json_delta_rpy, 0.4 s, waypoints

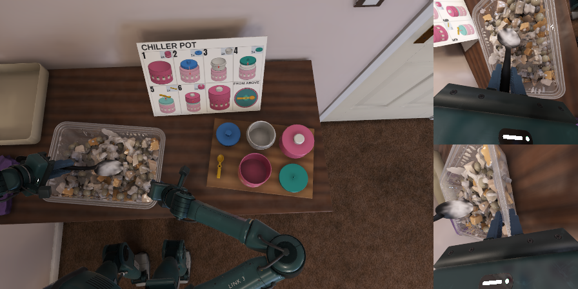R 396 -163 948, 41 50 -77, -11 -81 -58, 16. L 445 76 1085, 35 -38 -86, -65 56 -51, 19. Base. Camera 263 -361 1904, 26 -1 -97, -6 -100 0

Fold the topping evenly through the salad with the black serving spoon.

{"right": {"position": {"x": -0.3, "y": 0.4, "z": 0.7}, "rotation": {"roll": -0.3, "pitch": -0.2, "yaw": 0.3}, "grip": 0.00}, "left": {"position": {"x": 17.0, "y": -2.0, "z": 6.7}, "rotation": {"roll": 3.5, "pitch": 4.4, "yaw": 5.0}, "grip": 0.08}}
